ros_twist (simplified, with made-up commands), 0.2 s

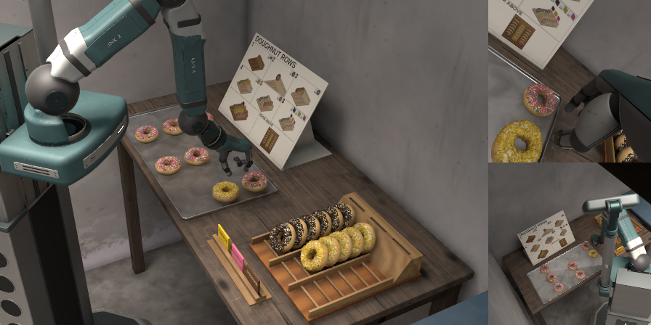R 390 307 886, 3 7 -100, 78 62 7, 20, tips 15 23 124, 15 71 125, 7 44 74. Base. Camera 836 -1047 1903, -25 78 -57, 95 31 1

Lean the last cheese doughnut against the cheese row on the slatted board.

twist: {linear: {x: -0.045, y: 0.051, z: -0.040}, angular: {x: -0.12, y: -0.05, z: 0.34}}
gripper: {position: 0.020}
thumb: {thumb_x: 0.000, thumb_y: 0.000, thumb_z: 0.000}
index: {index_x: 0.000, index_y: 0.000, index_z: 0.000}
middle: {middle_x: 0.000, middle_y: 0.000, middle_z: 0.000}
cmd_vel: {linear: {x: 0.000, y: 0.000}, angular: {z: 0.00}}
